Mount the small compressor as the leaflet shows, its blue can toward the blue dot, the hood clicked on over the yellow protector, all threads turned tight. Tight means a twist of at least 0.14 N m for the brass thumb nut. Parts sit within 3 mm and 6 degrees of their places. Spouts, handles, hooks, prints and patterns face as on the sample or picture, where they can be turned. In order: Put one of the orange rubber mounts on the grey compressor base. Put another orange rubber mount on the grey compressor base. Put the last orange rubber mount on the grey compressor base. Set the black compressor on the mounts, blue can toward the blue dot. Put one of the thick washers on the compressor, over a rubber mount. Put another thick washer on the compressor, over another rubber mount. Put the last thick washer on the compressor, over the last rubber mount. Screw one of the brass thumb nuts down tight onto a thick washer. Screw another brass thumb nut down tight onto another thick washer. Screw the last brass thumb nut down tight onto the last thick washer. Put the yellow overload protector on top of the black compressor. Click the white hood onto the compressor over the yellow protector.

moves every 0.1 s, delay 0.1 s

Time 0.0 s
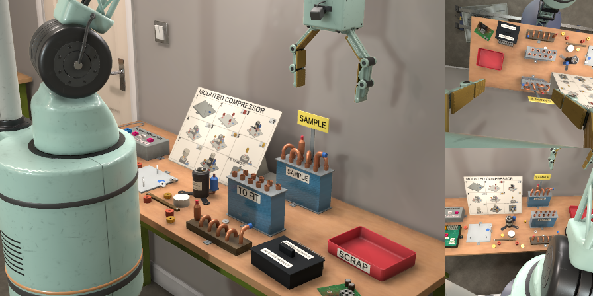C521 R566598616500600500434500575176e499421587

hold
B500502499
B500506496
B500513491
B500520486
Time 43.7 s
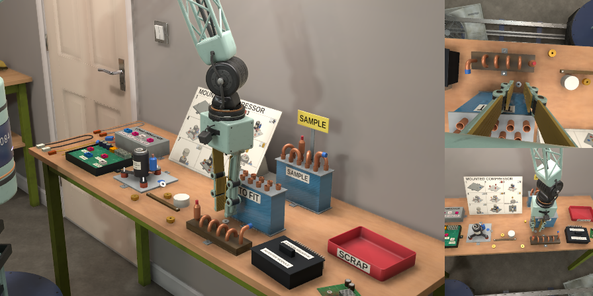C521 R503671612499600500440500580031e453482628

hold
hold
R500508500
R500516500
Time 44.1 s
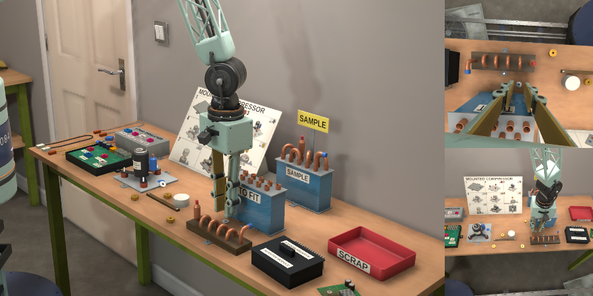C521 R503672612500600500440500580031e453482628

R500518500
R500513500
R501506500
hold
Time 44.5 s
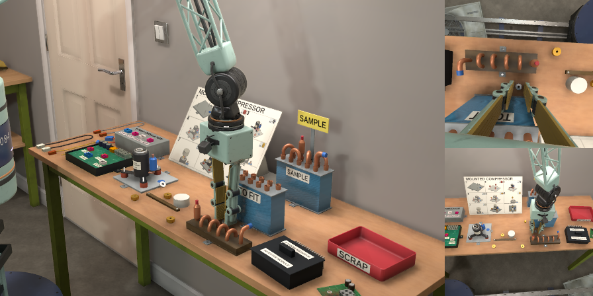C521 R503678612500600500440500580031e455487628

hold
R500500500500500500485
hold
hold
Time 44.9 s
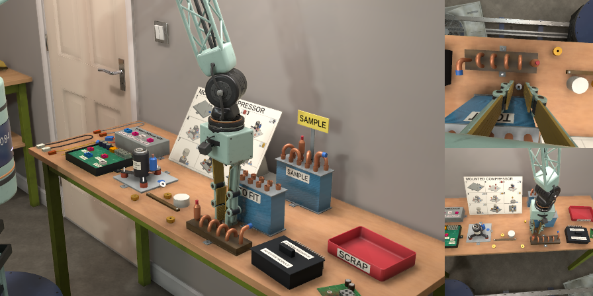C521 R503678612500600500440500580029e455487628

hold
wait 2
R499499500
R498494501500501500500
R495487504500502500500
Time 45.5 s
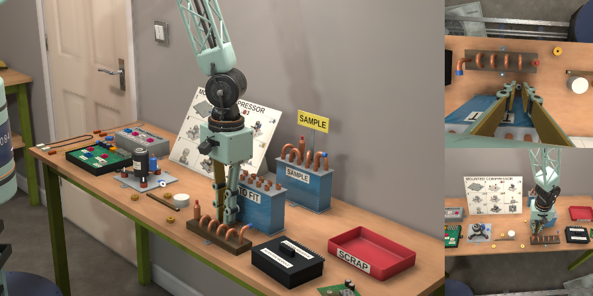C521 R503678612500600500440500580017e455486628

R487479513500506500500
R478474522500511500500
R470472529500515500500
R466472532501517501500
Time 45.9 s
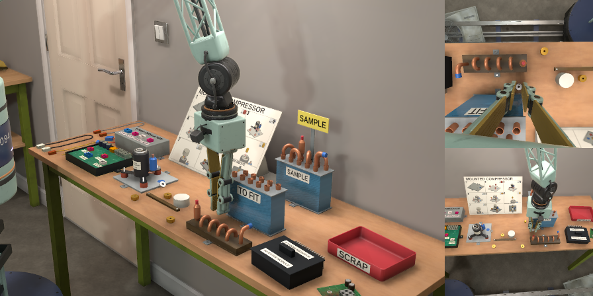C521 R495667620501600499453501588017e450474633

R464472535501518501500
R463473535501518502500
R462475536501518502500
R462477536501519502500
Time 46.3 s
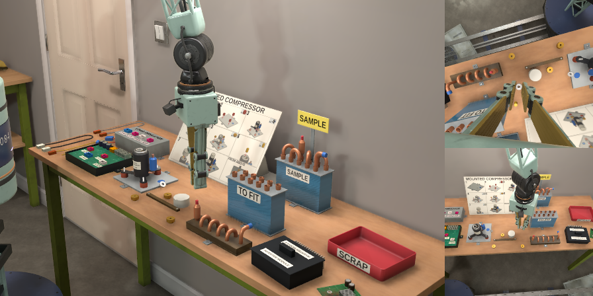C521 R481657633502600499474501597017e441460644

R461479537501519502500
R461480537501519502500
R461482538501519502500
R460484538502519502500
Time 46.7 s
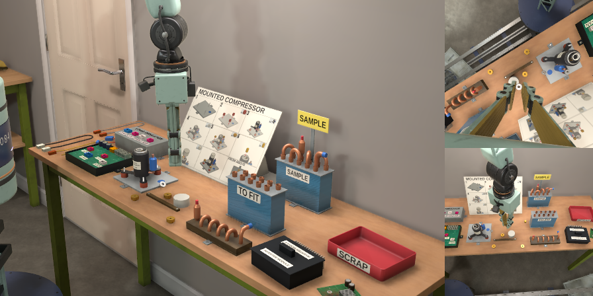C521 R465648648502600499502501600017e433448655

R460488538502520502500
R460491538501520502500
R460495538501520503500
R460501538501519502500
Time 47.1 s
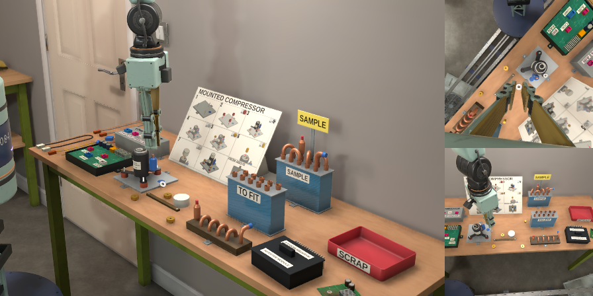C521 R449643664502600499530500595017e428442668

R461510536501519502500
R464519534500518502500
R471530529500515502500
R479538524501511501500
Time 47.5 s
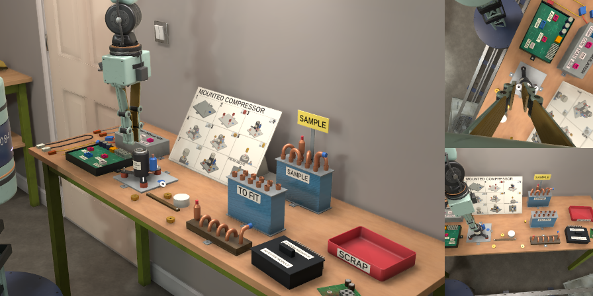C521 R432649679501600499555501584017e434448682

R487541515502507501500
R493535507
R497525502502501501500
R500516501
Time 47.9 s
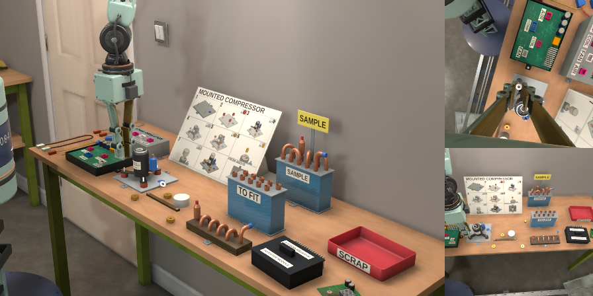C521 R427664684500600499562501579017e447464687

R500507499
R500503500
hold
hold
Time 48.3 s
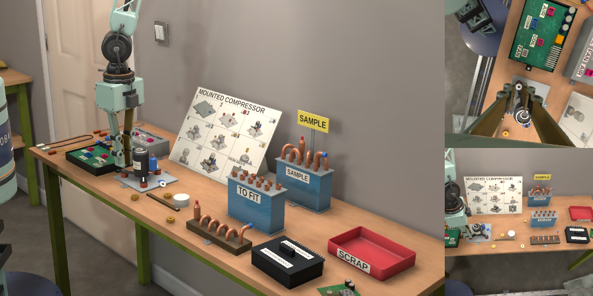C521 R427667684500600500562500578017e449467687

R500502499
R500504499
R501505499
R500505500
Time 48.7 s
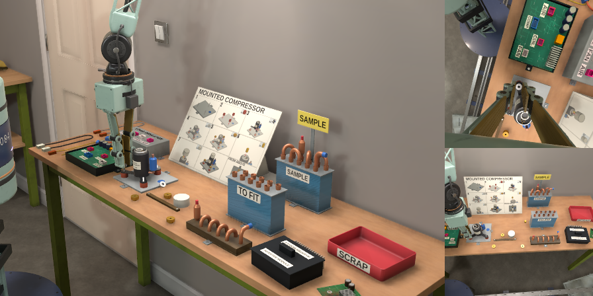C521 R427668684500600500562500578017e450468687

R500505500
R500506500
R500507500
R500507500
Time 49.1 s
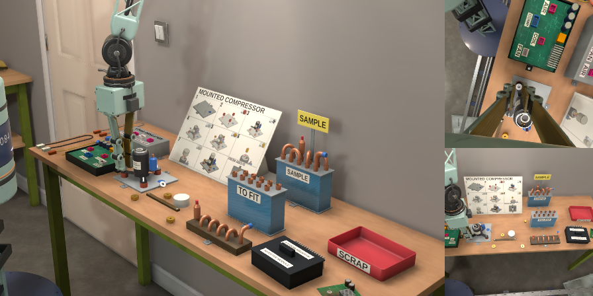C521 R427671684500600500562500578017e452471687

R500505500
R500501500
hold
hold
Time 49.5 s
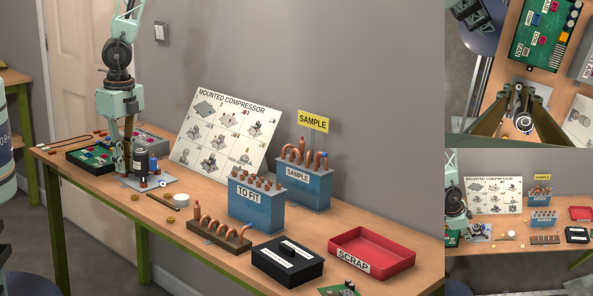C521 R427672684500600500562500578017e453472687

R500501500500500500513
hold
hold
hold
R500498500
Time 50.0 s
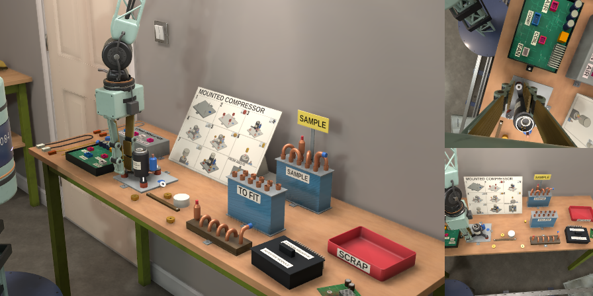C521 R427672684500600500562500578031e453473687

R500491500
R500482500
R501469499
R502458498500500501500
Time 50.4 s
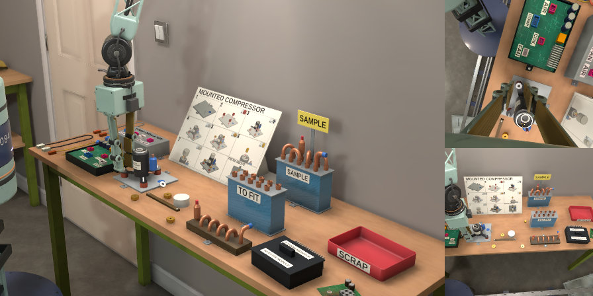C521 R427667684500600500562500578031e447464686

R506451496500501504500
R511452494499502506500
R517460489499502509500
R522470486500503512500
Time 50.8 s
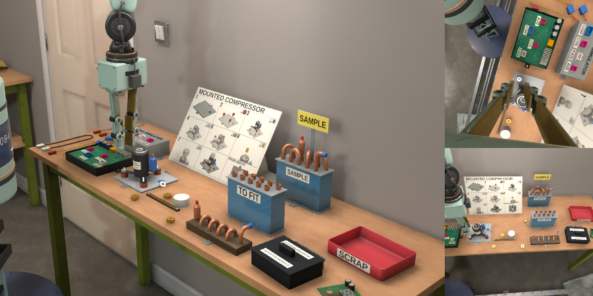C521 R431647682495600500563504577031e429444681

R528484484502504515500
R530495482504504516500
R530507482507505516500
R529514482509505514500
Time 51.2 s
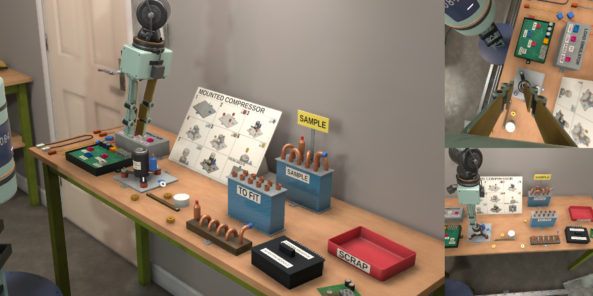C521 R442641675475597504565514574031e434448670

R527521483512505512500
R525524485514505510500
R523526486515506508500
R522528488515506507500
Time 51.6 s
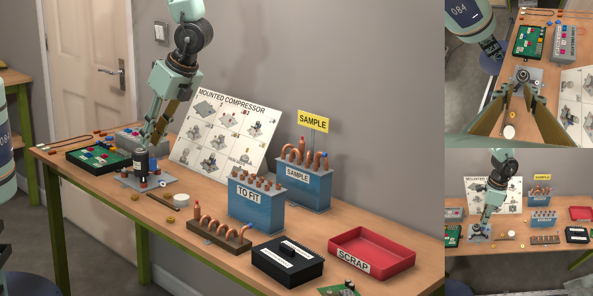C521 R453649669458588523568514572031e449467653

R519531488515506505500
R517533490515506504500
R513531492513505502500
R510529494509504501500
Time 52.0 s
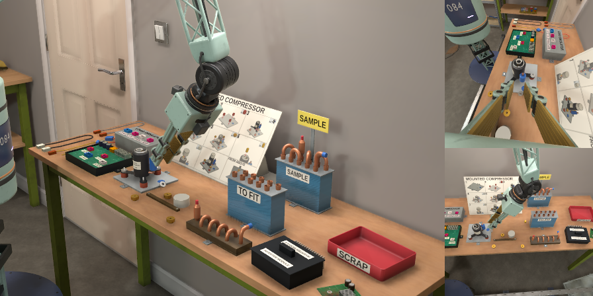C521 R461661664453577543573506569031e459489636

R506522496505503500500
R503515498
R500507500
hold
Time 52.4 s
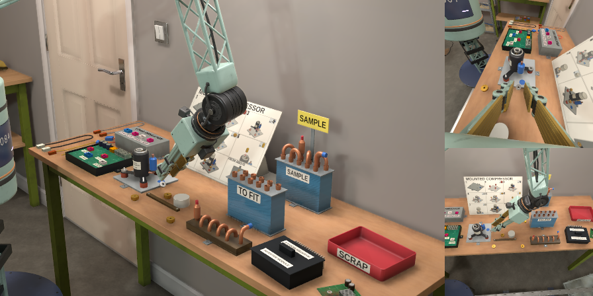C521 R463669663453573550574502567031e462497632

hold
hold
R495503505499500499500
R491507510498499499500
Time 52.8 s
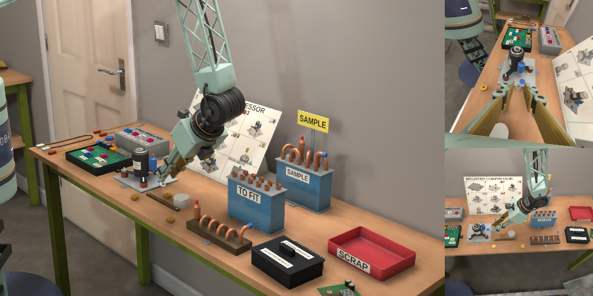C521 R463670663454574550575501567031e462497632

R490510511498499499500
R493512508
R496512504499500500500
R499511502
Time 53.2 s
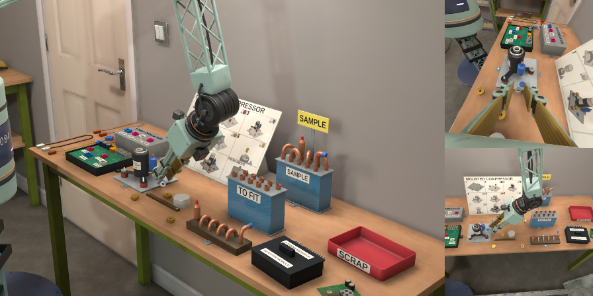C521 R459674667455575548574502567031e463499635

R500506500
hold
hold
hold
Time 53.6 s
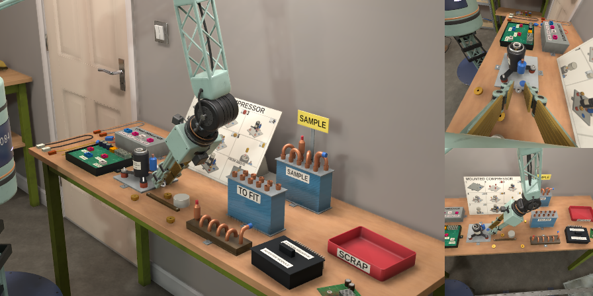C521 R459676667454575547574502567031e464500635

R500500500500500500485
hold
hold
hold
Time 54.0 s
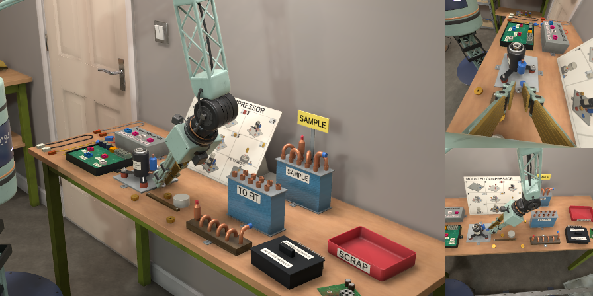C521 R459676667454575547574502567017e464500635

hold
R501494498499501499500
R501488496497501499500
R500485495493502500500
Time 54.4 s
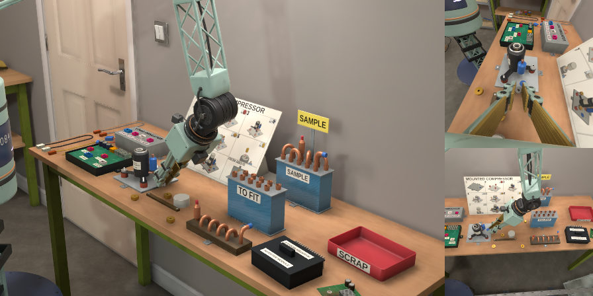C521 R459674666456577547575503566017e463497635

R498488496489503500500
R495490496485504500500
R495490496483505500500
R495491496481505499500
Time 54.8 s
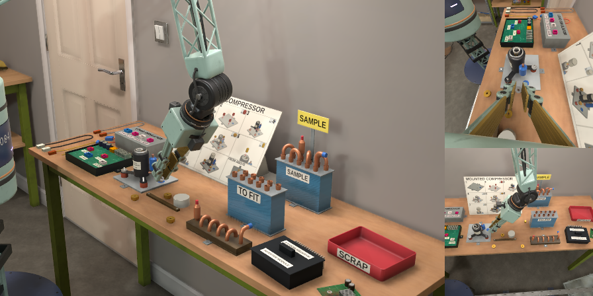C521 R458669664459584534579515560017e459485643

R494492496481506498500
R493493497482507496500
R493494497483508495500
R492494498484509494500
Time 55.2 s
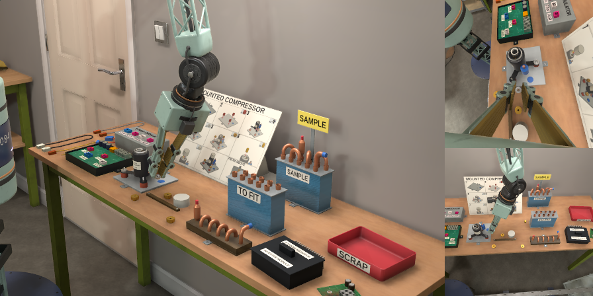C521 R455667663466593516586523545017e454474653

R492495498485510493500
R491496499488512491500
R491496500490512490500
R490497500492513490500
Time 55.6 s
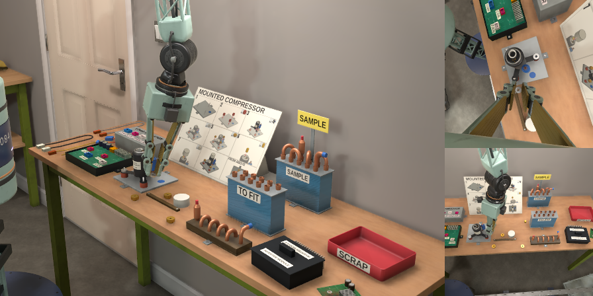C521 R451665662480598504595518526017e449466660

R490498502494513490500
R489500503497512490500
R490500506498511491500
R491503507499509493500
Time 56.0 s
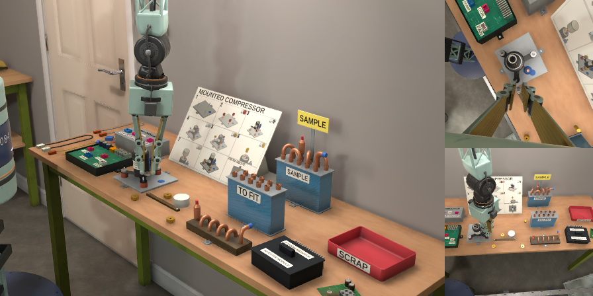C521 R447665663495600500600505507017e446462664

R491505510500506495500
R493506510500503498500
R496505509
R498503505
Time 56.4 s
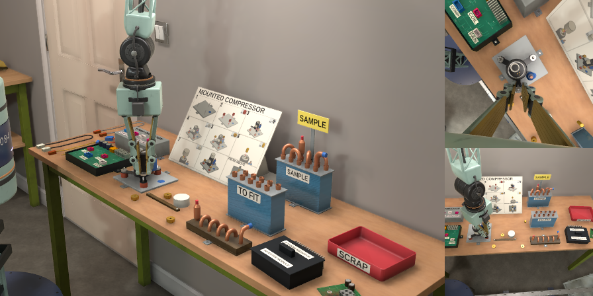C521 R444667667500600500600500501017e448464668

hold
hold
R500500500
hold
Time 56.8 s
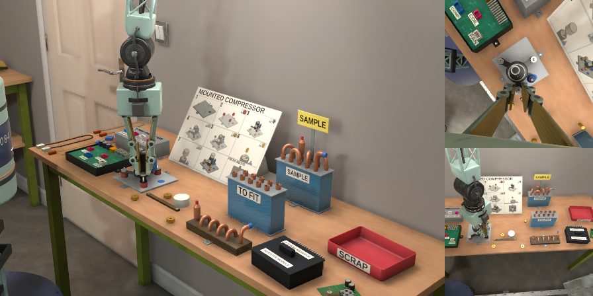C521 R444667668500600500600500501017e448464668

R500502500
R501504500
R501506500
R500505500
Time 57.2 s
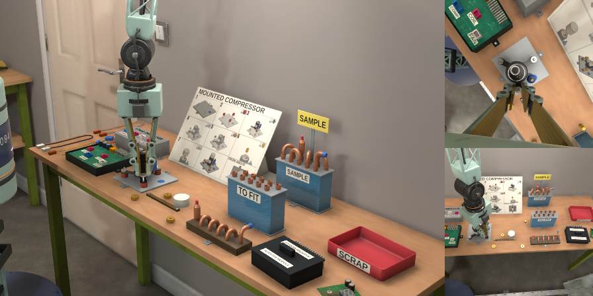C521 R444668668499600500600501501017e449466668

R500506500
R500506500
R500507500
R500506500
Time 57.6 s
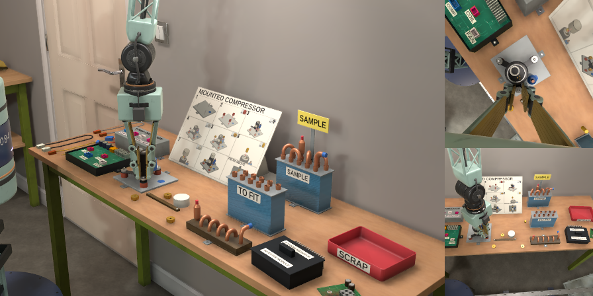C521 R444671668499600500600501501017e451469668

R500504500500500499500
R500502500
hold
hold
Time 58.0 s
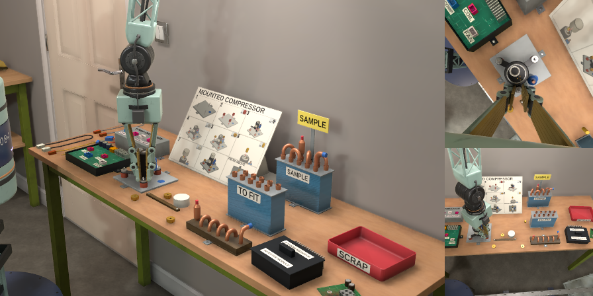C521 R444672668500600500600500501017e452470668

R500501500500500500517
hold
hold
hold
hold
